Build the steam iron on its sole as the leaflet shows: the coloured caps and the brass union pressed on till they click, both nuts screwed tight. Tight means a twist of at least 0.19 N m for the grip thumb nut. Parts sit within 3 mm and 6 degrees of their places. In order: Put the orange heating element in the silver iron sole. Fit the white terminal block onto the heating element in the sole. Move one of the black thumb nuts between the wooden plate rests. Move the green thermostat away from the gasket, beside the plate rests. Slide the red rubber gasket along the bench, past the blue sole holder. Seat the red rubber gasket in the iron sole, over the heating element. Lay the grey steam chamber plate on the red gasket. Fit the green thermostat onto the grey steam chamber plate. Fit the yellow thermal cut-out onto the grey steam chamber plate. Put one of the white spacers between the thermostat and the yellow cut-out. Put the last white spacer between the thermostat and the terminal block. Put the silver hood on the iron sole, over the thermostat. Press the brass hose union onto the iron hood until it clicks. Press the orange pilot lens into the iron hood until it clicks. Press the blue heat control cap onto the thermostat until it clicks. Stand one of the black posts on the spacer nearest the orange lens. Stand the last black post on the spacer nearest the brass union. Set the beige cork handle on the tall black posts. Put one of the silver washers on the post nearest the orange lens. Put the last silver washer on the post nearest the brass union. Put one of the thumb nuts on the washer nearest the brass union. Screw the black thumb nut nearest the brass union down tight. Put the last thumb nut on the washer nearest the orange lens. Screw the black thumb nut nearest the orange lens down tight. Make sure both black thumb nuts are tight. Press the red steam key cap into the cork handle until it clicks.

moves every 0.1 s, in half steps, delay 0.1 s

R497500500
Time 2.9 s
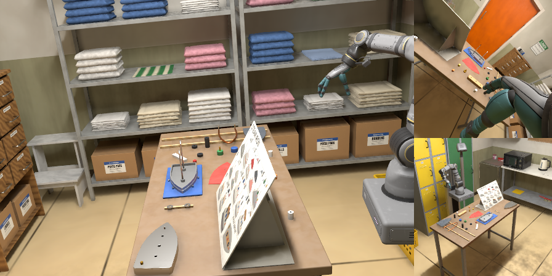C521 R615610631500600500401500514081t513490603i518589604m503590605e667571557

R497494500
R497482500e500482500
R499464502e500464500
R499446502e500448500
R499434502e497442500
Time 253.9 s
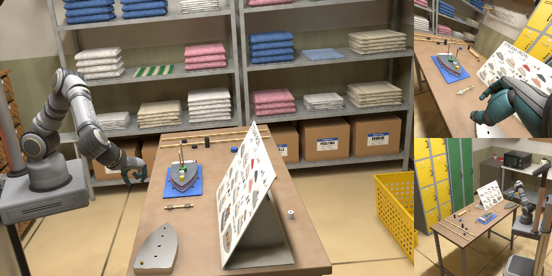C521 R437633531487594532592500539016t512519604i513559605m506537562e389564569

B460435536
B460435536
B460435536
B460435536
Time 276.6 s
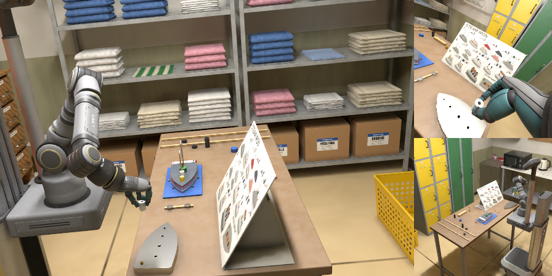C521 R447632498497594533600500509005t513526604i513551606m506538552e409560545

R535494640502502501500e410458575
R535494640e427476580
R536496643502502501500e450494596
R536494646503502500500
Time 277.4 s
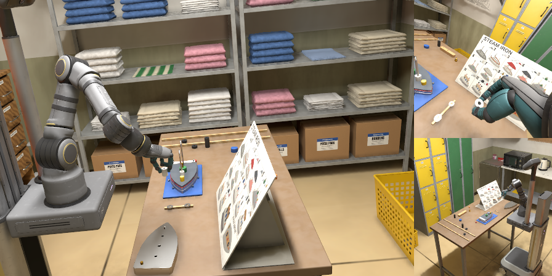C521 R459630543498594534600500506005t513526604i513551606m506538552e391555578

R537492645501502498500e445540587
R537492645501504498500e441540573
R537492645
R536492643
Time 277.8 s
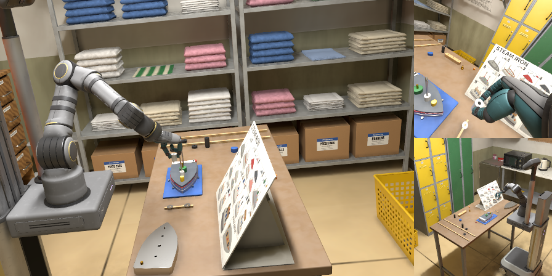C521 R464629564498594534600500505005t513526604i513551606m506538552e383562593

R536494643502502501500
R533494644502504501500
R530494644
R517494646501504498500
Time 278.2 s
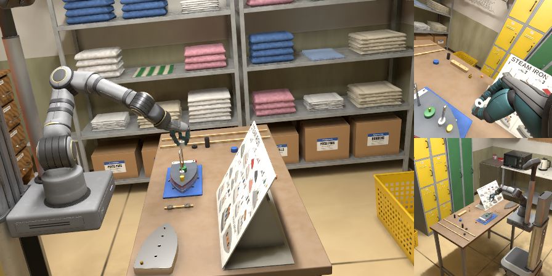C521 R470628590498594534600501503005t513526604i513551606m506538552e376569601

R500496645
R483498640
R468498633501502498500
R466506608
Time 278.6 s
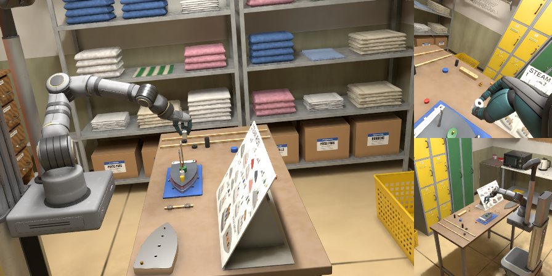C521 R470628613499594534600500501005t513526604i513551606m506538552e369575607

R473518574
R485520540500502500500
hold
R499506504
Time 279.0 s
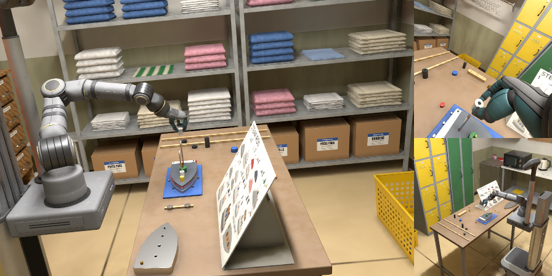C521 R466630625500594534600500500005t513526604i513551606m506538552e362580609

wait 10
R503498497
hold
hold
hold
R497512495
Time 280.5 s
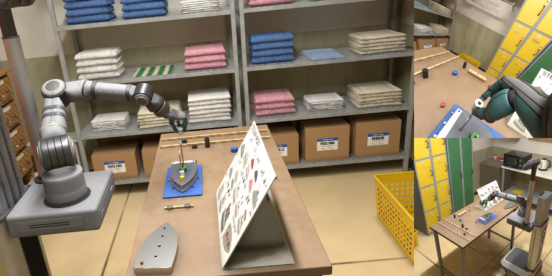C521 R466630626500594534600500500005t513526604i513551606m506538552e362581609

R494524495
R494530495
R495528496
R500524497
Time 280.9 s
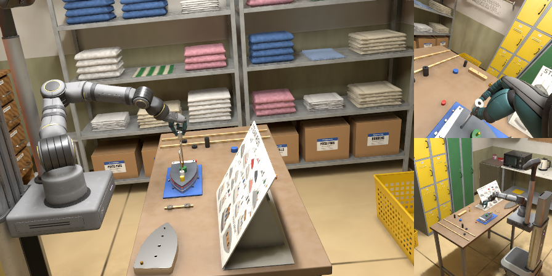C521 R465634625500594534600500500005t513526604i513551606m506538552e361581609

R500522497
hold
R503508497
R503502497
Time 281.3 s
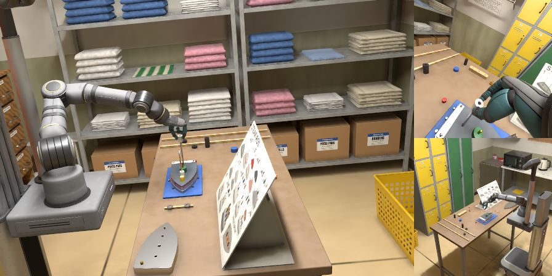C521 R465637625500594534600500500005t513526604i513551606m506538552e361581610

hold
hold
R500522497e502510507
R501544498e507516511
R503566497e512520513
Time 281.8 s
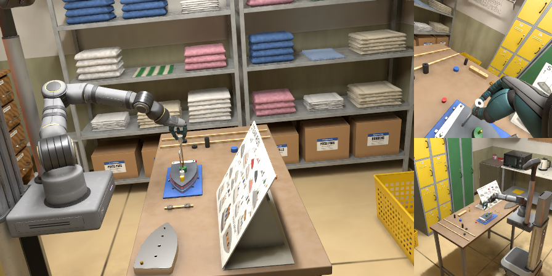C521 R465637625500594534600500500005t513526604i513551606m506538552e361582610

R503576497e514524514
R501580496e515528516
R501582496e514530517
R501578496e517534517
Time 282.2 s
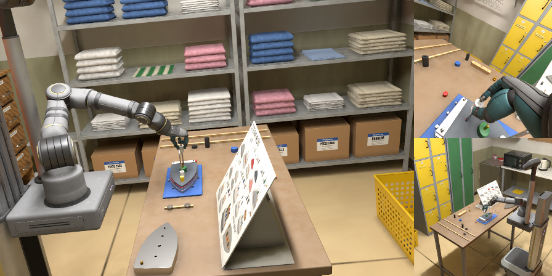C521 R465649625500594534600500500006t513526604i513551606m506538552e363585612

R500570497e513534516
R500554497e510530513
R501538498t500508498i501492498e508524509
R503522497t500503499i500497499
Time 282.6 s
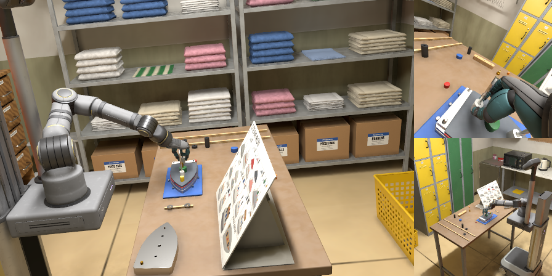C521 R465661625500594534600500500006t514526604i513551606m506538552e366591615

Rt500499500i500501500
Rt500499500
Rt500498500i500502500
Rt500498500i500502500
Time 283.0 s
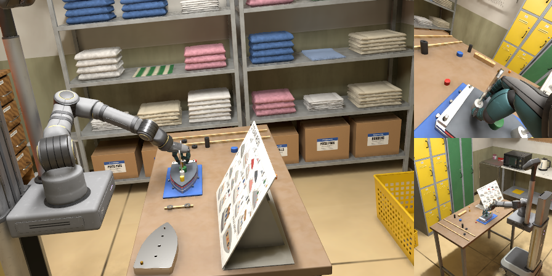C521 R465663625500594534600500500008t513524605i513552606m506538552e366592615

Rt500495500i500507500m500500501
Rt500495500m500497503
Rt500497500m500499507
Rm499499507
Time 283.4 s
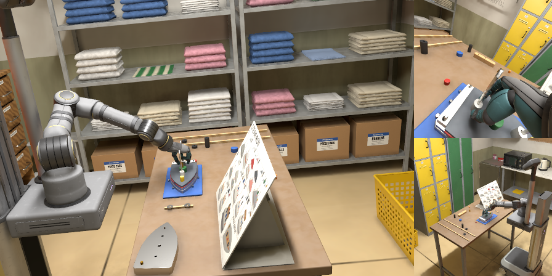C521 R465664625500594534600500500013t513521605i513556606m506538553e366592615

hold
Rm500500504
Rm500500502
hold
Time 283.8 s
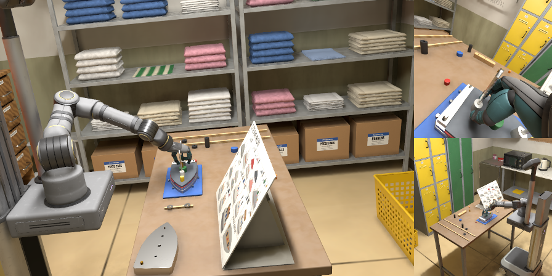C521 R465664625500594534600500500016t513519605i513560606m505536562e366592615

Rm500501501
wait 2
Re507482495
R501500498e521450481
Re536422467
Re543410455
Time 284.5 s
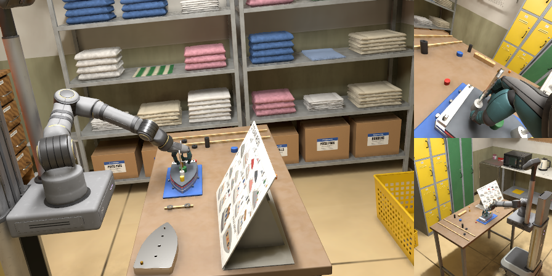C521 R465664625500594534600500500017t513519605i513560606m505537562e367590615

Re548410449
Re550418445
Re550428445
Re548440446
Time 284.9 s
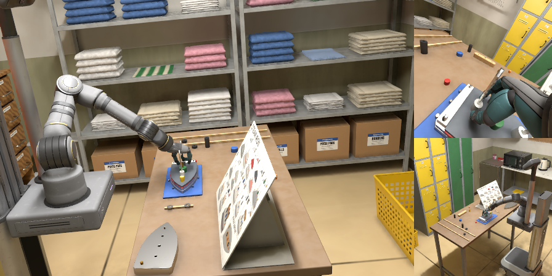C521 R465664625500594534600500500017t513519605i513560606m505537562e374576608

Re544450448
Re542458451
Re538466456
R500496497e532470459
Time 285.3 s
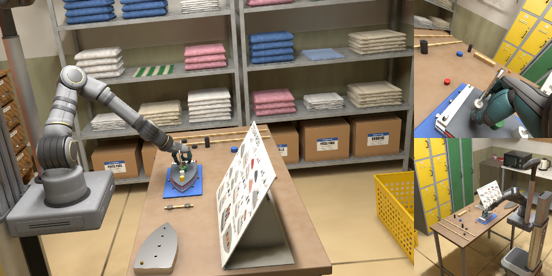C521 R465664625500594534600500500017t513519605i513560606m505537562e382567599

R500476497e524462447
R498446499e517450425
R498410499502500501500
R501380498
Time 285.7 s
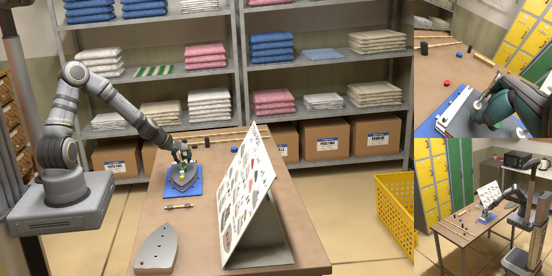C521 R465661625500594534600500500017t513519605i513560606m505537562e386562591

R502364491500506500500
R501362483498516499500
R496394465494528500500
R490436447493538502500
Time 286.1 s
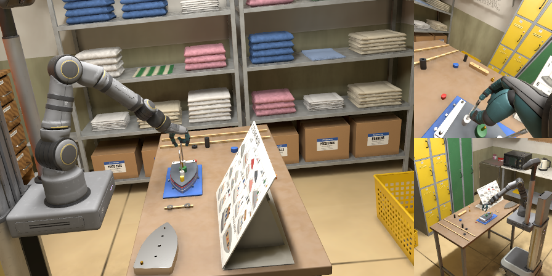C521 R465641624501594534600500496016t513519605i513560606m505537562e387552570

R490472434492546503500
R492490430492550503500
R493498431492552503500
R493502434492552503500
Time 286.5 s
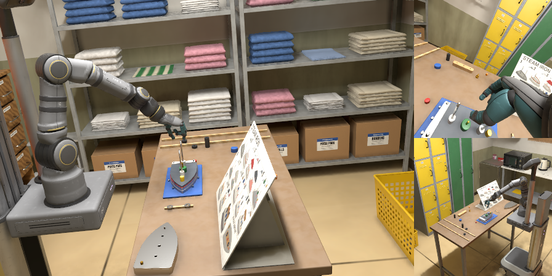C521 R464634615507595529597501474016t513519605i513560606m505537562e382550563

R493504434493550505500
R493506434493550505500
R495506432493552505500
R493508434492552503500
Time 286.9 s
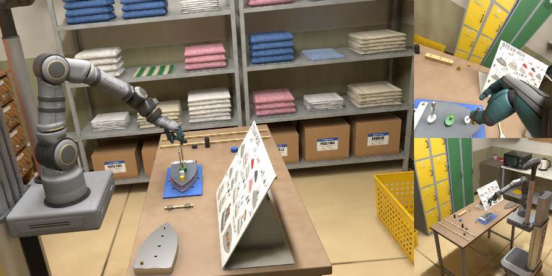C521 R463634604512597523585501448016t513519605i513560606m505537562e381549562

R493510434492552506500
R493512434492550506500
R495512432494550508500
R495512432495552506500
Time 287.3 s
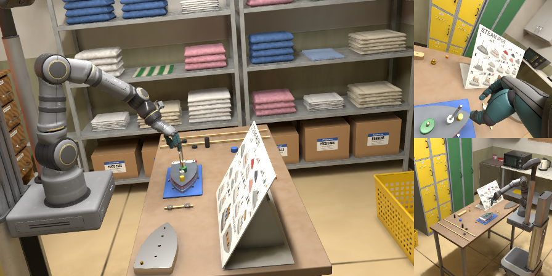C521 R462635594515598515567501426016t513519605i513560606m505537562e382549563

R495512432496552507500
R495512432496552507500
R493514434496550507500
R495516432495550509500
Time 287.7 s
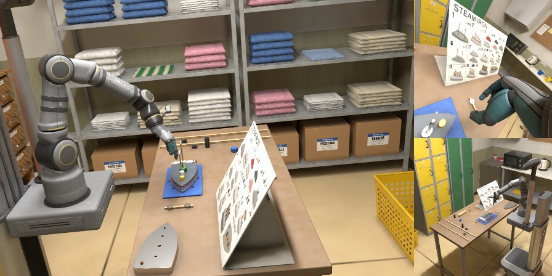C521 R461637584515598509547501412016t513519605i513560606m505537562e384550565

R495516432496552507500
R495516432498552509500
R495516432501552508500
R496516431501550508500
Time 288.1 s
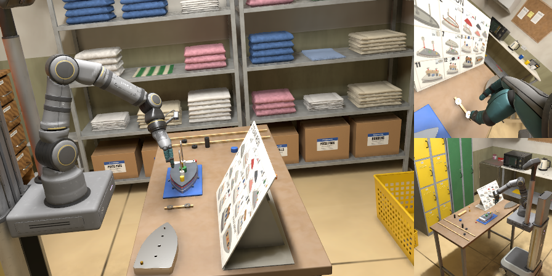C521 R460640572512599503517501401016t513519605i513560606m505537562e388551567

R495516432501550508500
R495518432499550510500
R495518432499552510500
R497518432501552508500
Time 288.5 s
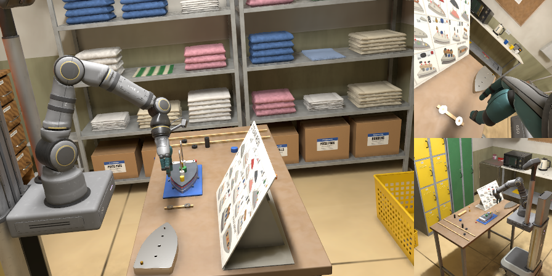C521 R459642563509600501492501400016t513519605i513560606m505537562e392553569

R496518431502550507500
R496520431502550507500
R493520431503550508500
R495520432505550507500
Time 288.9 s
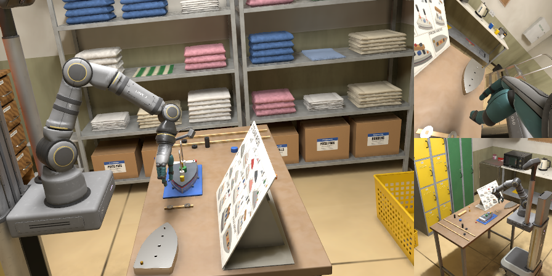C521 R458646552504600499464501407016t513519605i513560606m505537562e399556570

R495520432505552507500
R496520431505552507500
R494520430505550507500
R494520430506550505500
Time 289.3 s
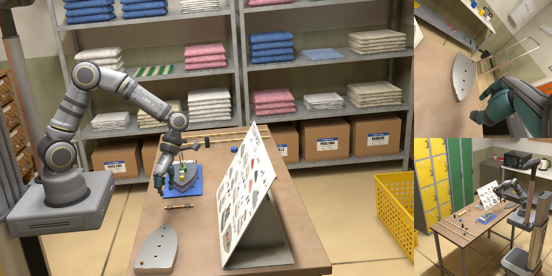C521 R457649541500600501440501420016t513519605i513560606m505537562e406559570

R494520430506550505500
R493520431507550504500
R493522431507552504500
R492522430507552504500
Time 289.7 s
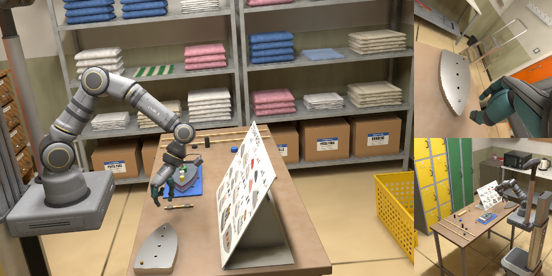C521 R456653529497600505418501443016t513519605i513560606m505537562e414564566

R494524430507550504500
R493524431507550504500
R494518448506538502500
hold
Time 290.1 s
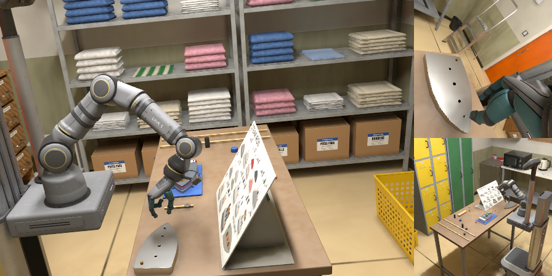C521 R455656518497599510405500469016t513519605i513560606m505537562e422570559

R498504487
hold
hold
hold
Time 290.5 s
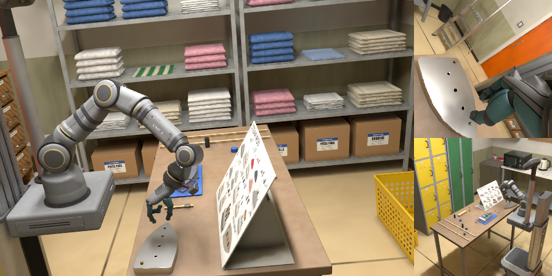C521 R454658515498599512402500478016t513519605i513560606m505537562e424572556

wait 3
R500500500
hold
hold
R498508480503516500500
R495516459504532501500
R494524442507544501500
R492526438507546501500
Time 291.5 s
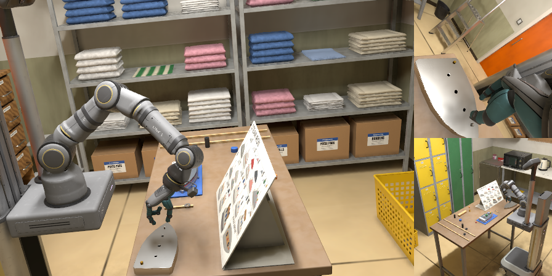C521 R454659512498599513401500485016t513519605i513560606m505537562e425574554

R493522447507538501500
R495516459506530500500
R498510475503518500500
R498504487
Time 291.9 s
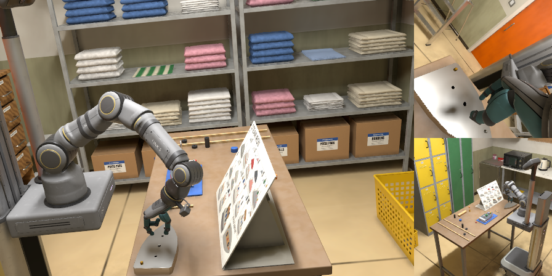C521 R453662504501599517400500507016t513519605i513560606m505537562e429580545

hold
hold
hold
hold
